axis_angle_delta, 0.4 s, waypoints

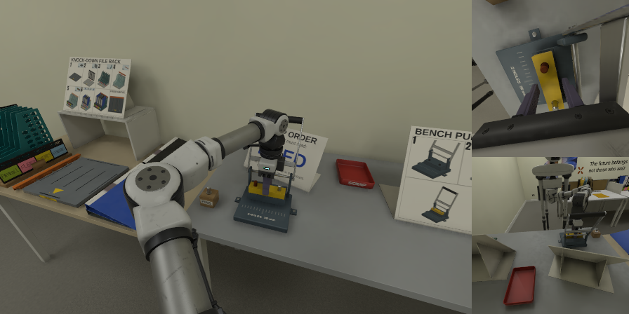R 782 195 80, 0 0 -100, 99 15 0, 45. Camera 250 41 515, 77 39 -51, 45 -89 0

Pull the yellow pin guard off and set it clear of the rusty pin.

position: 0.0 0.0 -1.2
